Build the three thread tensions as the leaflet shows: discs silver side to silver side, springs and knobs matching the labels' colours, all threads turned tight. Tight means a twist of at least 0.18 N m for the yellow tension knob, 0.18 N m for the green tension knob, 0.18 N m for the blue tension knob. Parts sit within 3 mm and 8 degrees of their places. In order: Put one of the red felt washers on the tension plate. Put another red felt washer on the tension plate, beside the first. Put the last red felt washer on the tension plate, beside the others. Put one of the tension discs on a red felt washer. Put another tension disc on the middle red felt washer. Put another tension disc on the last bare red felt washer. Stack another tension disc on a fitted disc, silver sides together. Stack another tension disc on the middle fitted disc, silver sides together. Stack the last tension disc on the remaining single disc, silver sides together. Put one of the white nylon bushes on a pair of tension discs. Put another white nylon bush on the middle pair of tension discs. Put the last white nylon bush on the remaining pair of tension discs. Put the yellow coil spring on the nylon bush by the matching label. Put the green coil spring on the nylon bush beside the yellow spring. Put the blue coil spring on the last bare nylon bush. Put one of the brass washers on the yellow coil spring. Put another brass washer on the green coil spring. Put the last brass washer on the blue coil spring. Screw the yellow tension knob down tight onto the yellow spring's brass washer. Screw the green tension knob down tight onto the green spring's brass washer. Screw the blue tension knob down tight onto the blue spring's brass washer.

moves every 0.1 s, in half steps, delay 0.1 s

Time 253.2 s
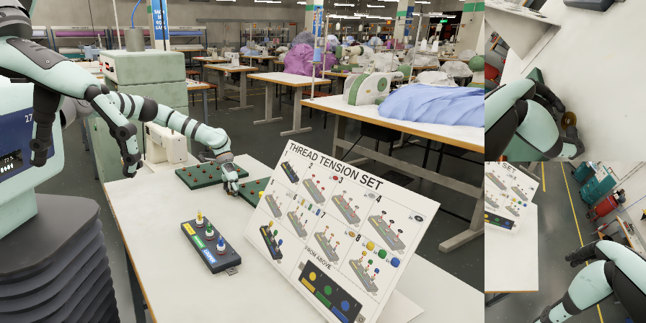C522 R460529323500600500599500484081t513490603i518589604m503590605e378511288 L488636510500600501445499583012t514478591i514443591m505463562e412563540

Lt501498500
Lt501498499i501505500
Lt500498500i500501500
Lt500500499i501502499
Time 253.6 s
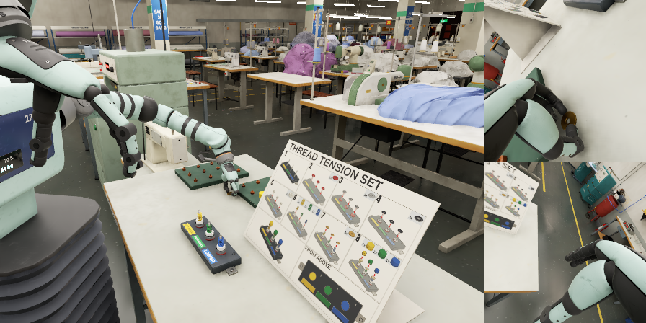C522 R460529323500600500599500484081t513490603i518589604m503590605e378511288 L488636510500600501445499583010t514477591i515446592m505463562e412563540

Lt500498499i501503499m500500497
hold
Lt500496499i500504499
Lm500500497
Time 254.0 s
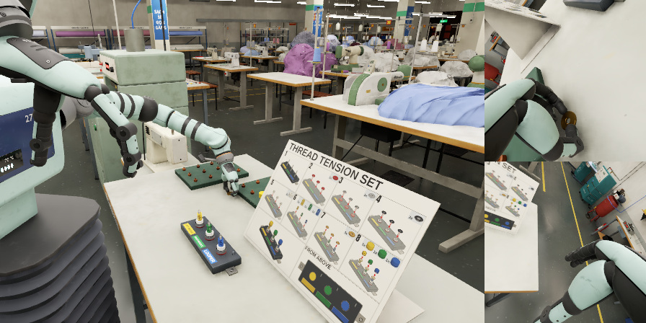C522 R460529323500600500599500484081t513490603i518589604m503590605e378511288 L488636510500600501445499583009t514477591i515446591m505463559e412563540

hold
Lm500500497
L497496499
L497488499m500500498
L500480500
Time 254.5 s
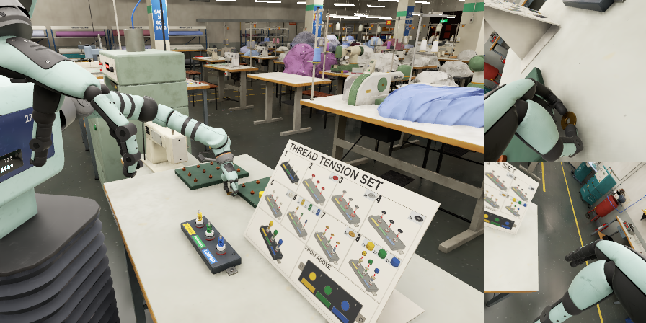C522 R461529323500600500599500484081t513490603i518589604m503590605e378511288 L488636510499600501445499583009t514477591i515446591m505463556e411563540

L499478498
L497478499
L498476501
L499470498
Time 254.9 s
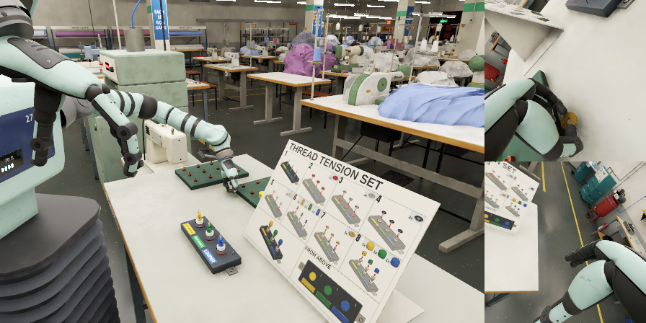C522 R461529323500600500599500484081t513490603i518589604m503590605e378511288 L488632510500600501445499583009t514477591i515446591m505463555e411560541

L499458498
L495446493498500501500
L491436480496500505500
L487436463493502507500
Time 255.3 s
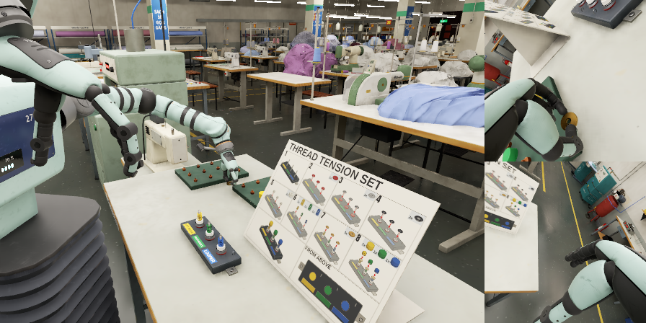C522 R461529323500600500599500484081t513490603i518589604m503590605e378511288 L488622509499600500445499583009t514477591i515446591m505463555e410553543

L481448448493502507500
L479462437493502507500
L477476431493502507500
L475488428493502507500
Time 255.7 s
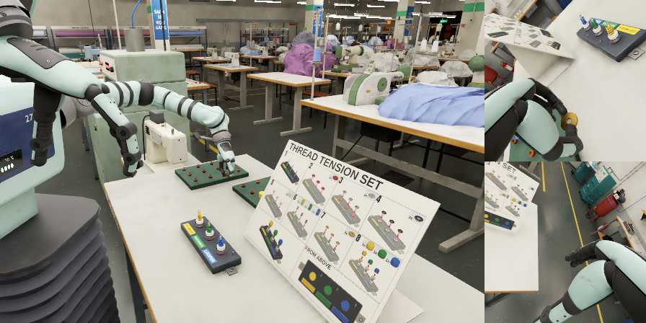C522 R460529323500600500599500484081t513490603i518589604m503590605e378511288 L484612497494600496446500584009t514476591i515447591m505463555e411549543

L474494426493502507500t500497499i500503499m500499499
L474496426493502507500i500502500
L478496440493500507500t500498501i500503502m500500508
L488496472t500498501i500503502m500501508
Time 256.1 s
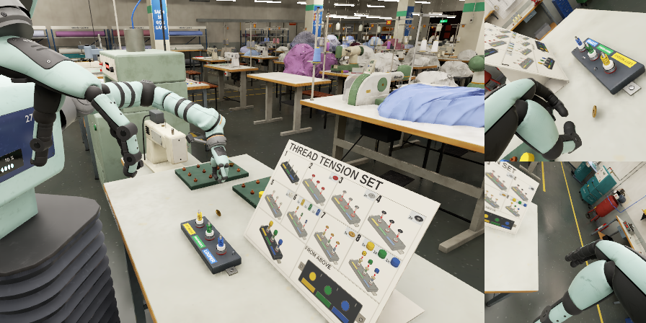C522 R461529323500600500599500484081t513490603i518589604m503590605e378511288 L479612480488599491447501585003t514472589i515451590m505462554e414550542

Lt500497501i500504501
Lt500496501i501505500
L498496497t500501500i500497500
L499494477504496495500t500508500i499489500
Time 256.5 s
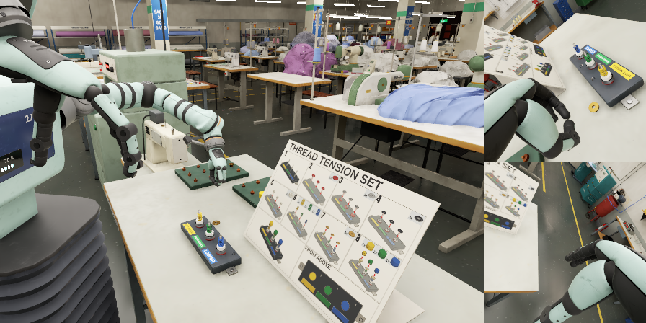C522 R460529323500600500599500484081t513490603i518589604m503590605e378511288 L478611479487599490446501584000t514469591i516455592m505464562e414551542

L499490452507492488500t499514500i498483500
L499490435509488484500
L499496431510484483500i499493499
L498502448507488485500
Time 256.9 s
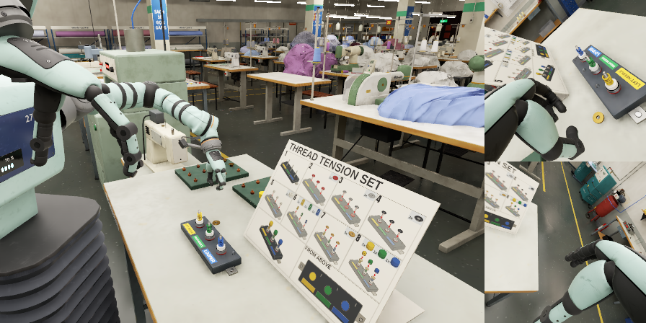C522 R461529323500600500599500484081t513490603i518589604m503590605e378511288 L478611468496600495440501580018t514482591i514439592m505463562e418551539

L499508474502494492500
L497508492
L496502498501500497500
hold
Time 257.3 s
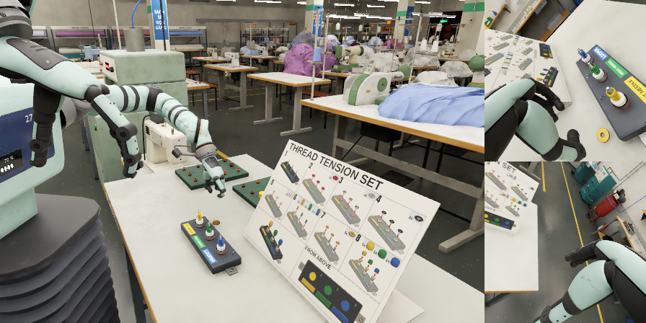C522 R461529323500600500599500484081t513490603i518589604m503590605e378511288 L479612462501600497437503578020t513483591i514438591m505463562e419554538

hold
L498520501
L498544501
L498558501
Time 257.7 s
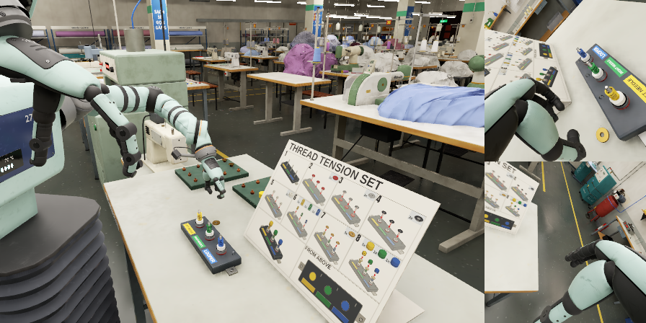C522 R460529323500600500599500484081t513490603i518589604m503590605e378511288 L479616462502600497437503578020t513483591i514438591m505463562e419557538

L498564501
L498562501
L499556498
L497542499
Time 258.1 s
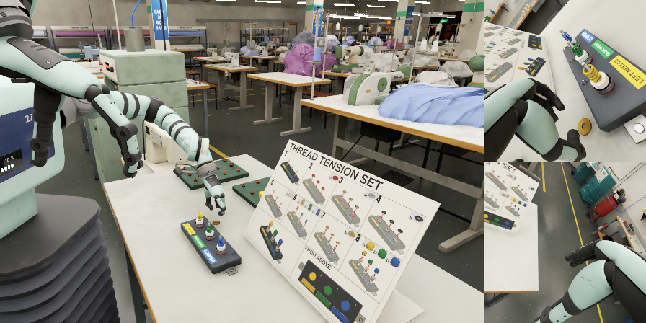C522 R461529323500600500599500484081t513490603i518589604m503590605e378511288 L479630462502600497437503578020t513483591i514438591m505463562e419566535

L498526501
L498512501
hold
hold
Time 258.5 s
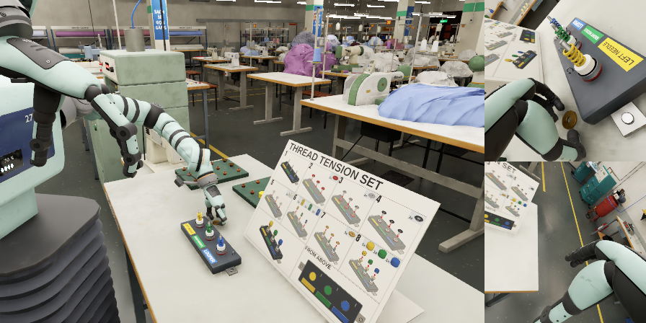C522 R461529323500600500599500484081t513490603i518589604m503590605e378511288 L479636462502600497437503578020t513483591i514438591m505463562e419568534

hold
hold
L497498499
hold
hold
L500498500
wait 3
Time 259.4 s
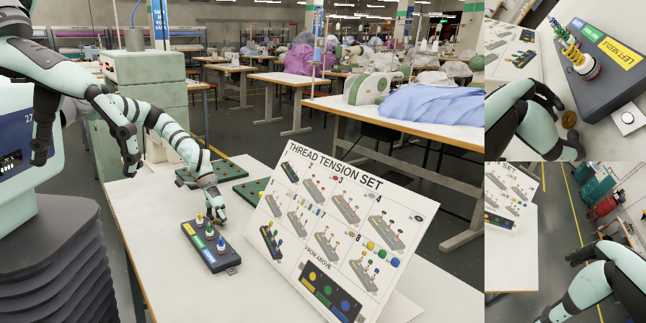C522 R461529323500600500599500484081t513490603i518589604m503590605e378511288 L479636462502600497437503578020t513483591i514438591m505463562e419569534

L497498499
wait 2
L498498501
hold
L498500501501500502500
hold
L498500501503500501500
Lt501500500
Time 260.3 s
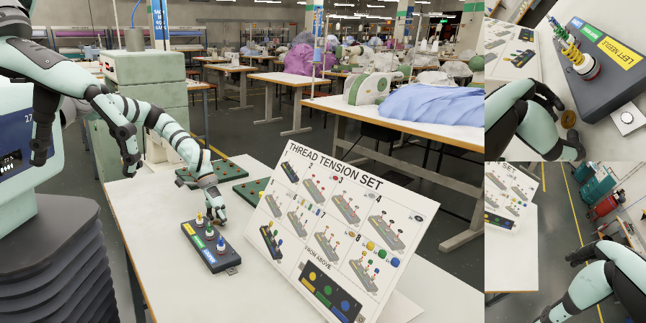C522 R460529323500600500599500484081t513490603i518589604m503590605e378511288 L479636462501600499437502578019t514483590i514438591m505463562e419569534

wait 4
Li499501501
hold
Lt500501500
hold
hold
L498500501497500499500i500500501
L498500501496500498500
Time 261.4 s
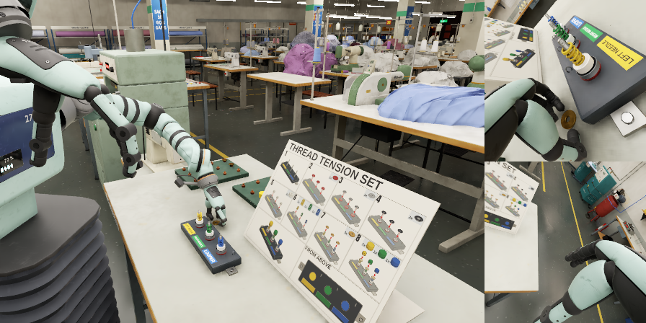C522 R460529323500600500599500484081t513490603i518589604m503590605e378511288 L479636462501600499437502578020t514484590i514439591m505463562e419569534

hold
Lt500499500
Li500499500
hold
L497500499499500498500t499500501
L497500499498500497500
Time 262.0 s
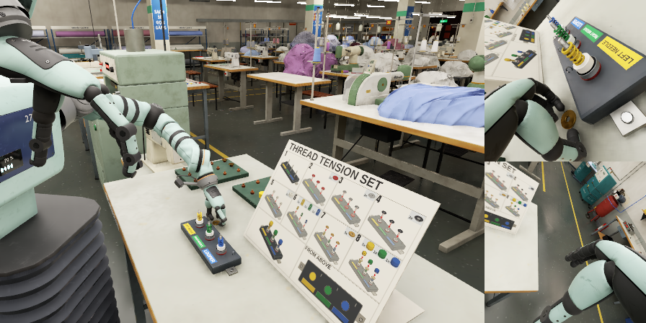C522 R460529323500600500599500484081t513490603i518589604m503590605e378511288 L479636462502600497437504578019t514483590i514439591m505463562e418569534

L498500501496500498500
hold
L498502501499498498500
Lt500501501
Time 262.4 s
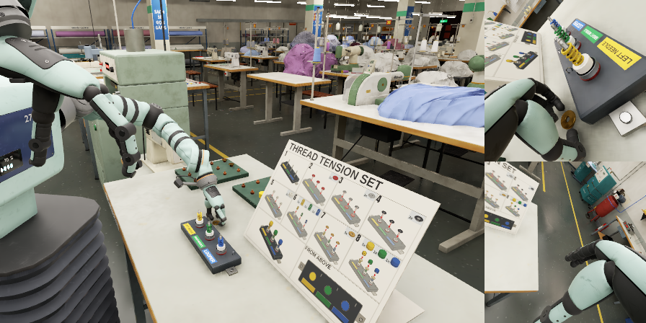C522 R460529323500600500599500484081t513490603i518589604m503590605e378511288 L479636462503600495437506578019t513482590i514438592m505463562e418569535

hold
hold
L500502500502500503500
L500502500506500505500
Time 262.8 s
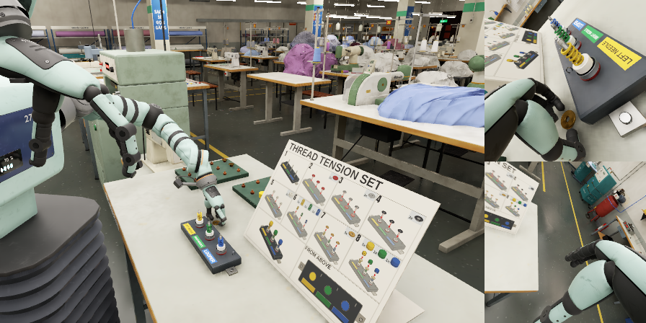C522 R460529323500600500599500484081t513490603i518589604m503590605e378511288 L479636462503600496437504577019t513482590i514438592m505463562e418569534

Lt501502502
L498500501
hold
hold
L498502501503500501500
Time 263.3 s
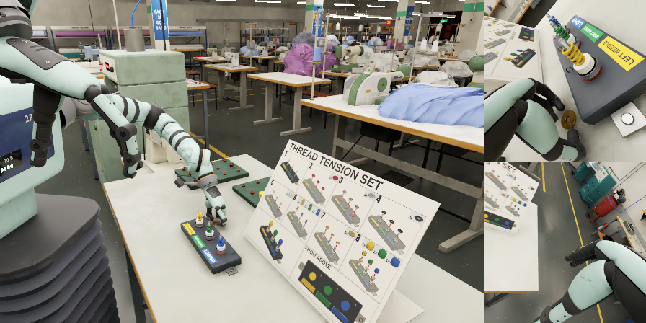C522 R460529323500600500599500484081t513490603i518589604m503590605e378511288 L479636462501600498436502577019t514483591i514438592m505463562e419569534

L497502499505500504500
hold
hold
Lt500498500i500502500
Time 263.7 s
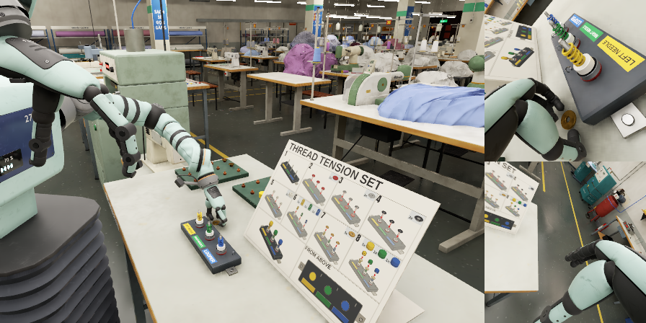C522 R461529323500600500599500484081t513490603i518589604m503590605e378511288 L479636462499600501436499577019t514483591i514438591m505463562e420569533

Lt500495500i500505501
L498502501
Li501505501
Li501505500
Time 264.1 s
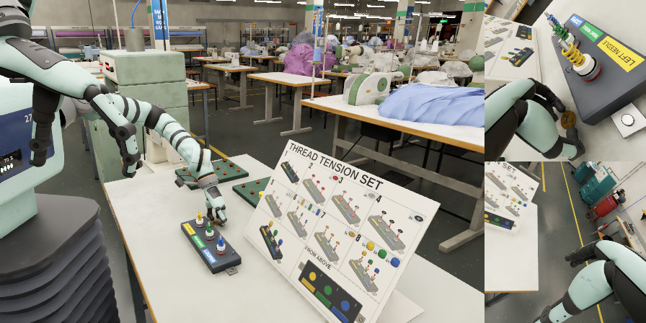C522 R460529323500600500599500484081t513490603i518589604m503590605e378511288 L479636462500600501437499577013t514479591i514443591m505463562e420569533

Lt501498499i501505500
Li500505501
Lt501497500i500500501
Lt500500499i500501500
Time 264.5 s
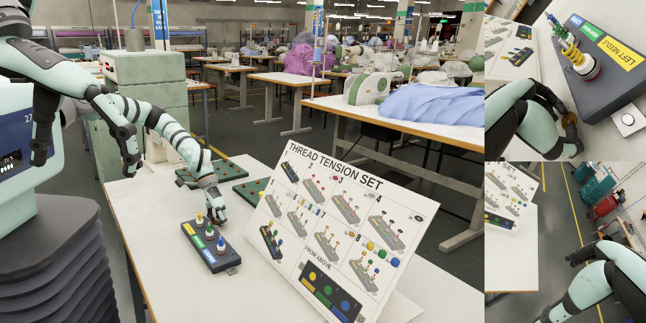C522 R460529323500600500599500484081t513490603i518589604m503590605e378511288 L479636462499600501437499577010t514478591i515447591m505463562e420569533

Lt500497499i500502499m500500498
Lt500498499i500503499m500500497
Lt500497499i500504499
Lm500500497
hold
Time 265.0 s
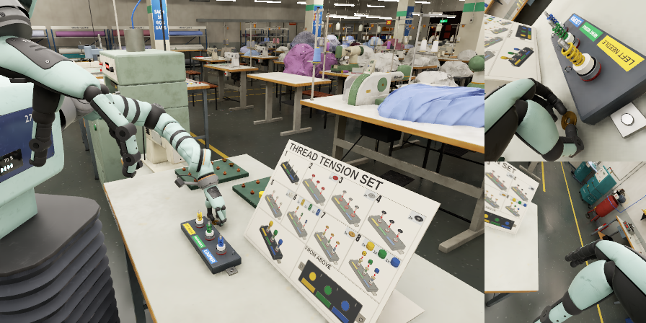C522 R460529323500600500599500484081t513490603i518589604m503590605e378511288 L479636462499600501437499577009t514477590i515446591m505463558e420569533

Lm500500497
L498500501
L498496501
L498492501m500500498
L500486500
L499482498
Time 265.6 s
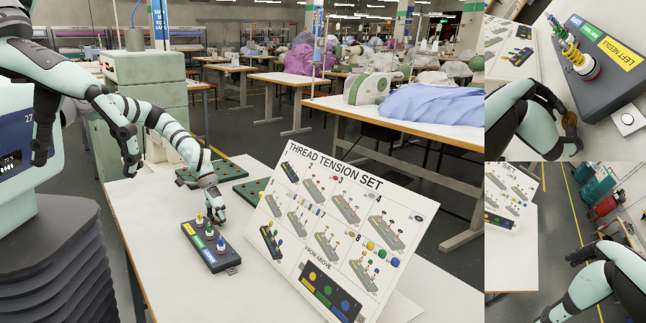C522 R461529323500600500599500484081t513490603i518589604m503590605e378511288 L479635462499600501436499577009t515477590i515446591m505463555e420568534

L497486499
hold
hold
hold
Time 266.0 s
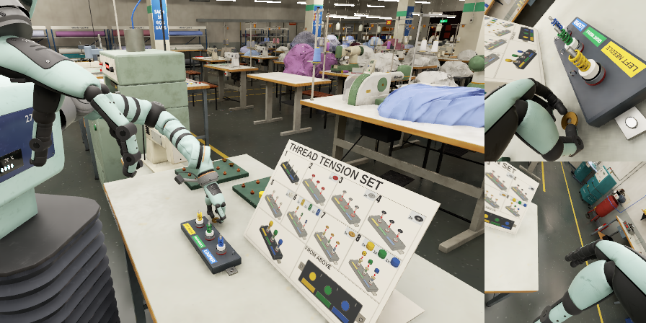C522 R461529323500600500599500484081t513490603i518589604m503590605e378511288 L479634462499600501436499577009t515477590i515446592m505463555e420567534

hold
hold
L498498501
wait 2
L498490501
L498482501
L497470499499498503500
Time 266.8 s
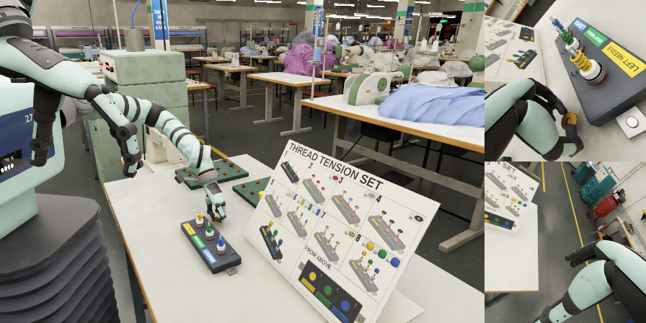C522 R461529323500600500599500484081t513490603i518589604m503590605e378511288 L479632463499600501436499577009t515477590i515446592m505463555e420566534

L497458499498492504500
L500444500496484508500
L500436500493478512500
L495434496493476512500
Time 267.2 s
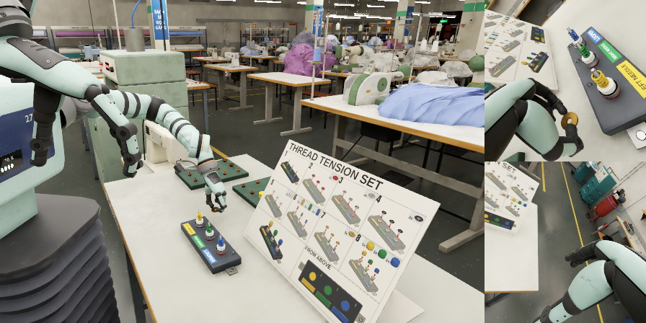C522 R461529323500600500599500484081t513490603i518589604m503590605e378511288 L479621462494600497428497570009t515476590i515447591m505463555e421560536

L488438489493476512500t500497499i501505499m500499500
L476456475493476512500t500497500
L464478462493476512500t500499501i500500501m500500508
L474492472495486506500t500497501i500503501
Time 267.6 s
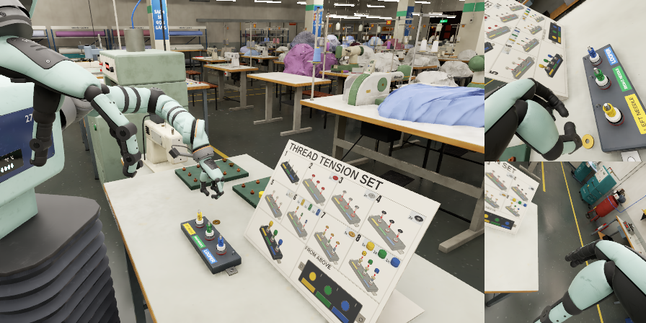C522 R460529323500600500599500484081t513490603i518589604m503590605e378511288 L474612457486599491417494555003t515473590i516451591m505463556e422556536

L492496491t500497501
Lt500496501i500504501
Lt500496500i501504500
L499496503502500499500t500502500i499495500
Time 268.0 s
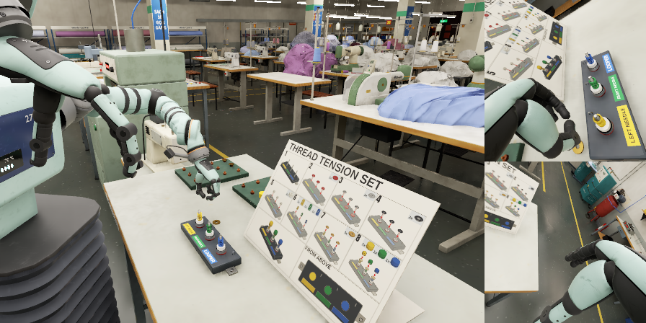C522 R461529323500600500599500484081t513490603i518589604m503590605e378511288 L473612456486598489416494554000t515470591i516455592m505463562e422556536

L506492513504494492500t500509501i499488500
L513488523508490487500t499514501i498484500
L519492531510486483500
L521498534512484482500
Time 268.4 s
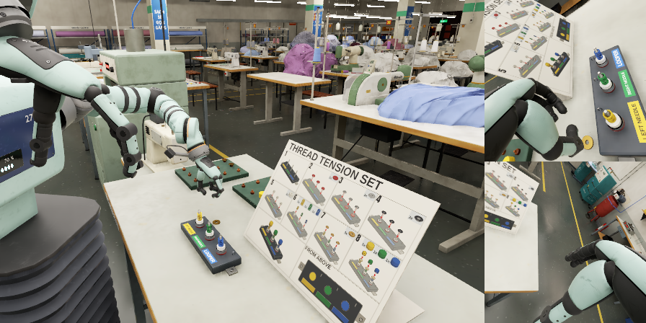C522 R460529323500600500599500484081t513490603i518589604m503590605e378511288 L476610460495600494412498548016t514481592i514441592m505463562e420555537

L512504521510488486500t500502499
L505510507506494491500
Lt500500499
L498500501501500497500
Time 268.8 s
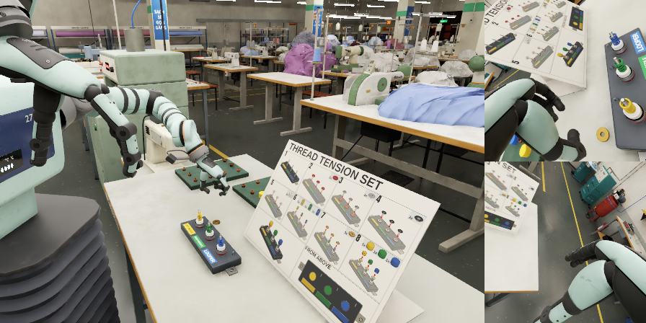C522 R461529323500600500599500484081t513490603i518589604m503590605e378511288 L479612463502600499410502543019t514483591i514439592m505463562e420557537

hold
hold
L499520498
L499546498
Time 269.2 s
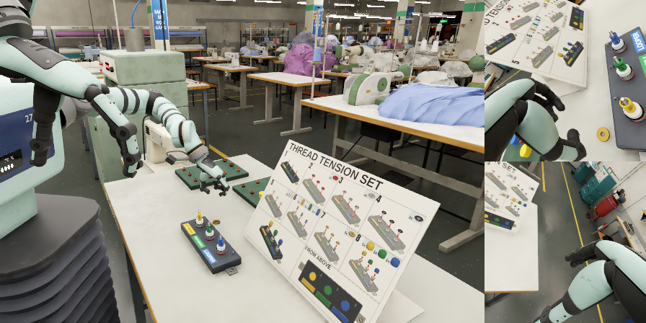C522 R460529323500600500599500484081t513490603i518589604m503590605e378511288 L479614463503600499410503543019t514483591i514439592m505463562e419558537

L499560498
L500566500
L498564501
L498554501
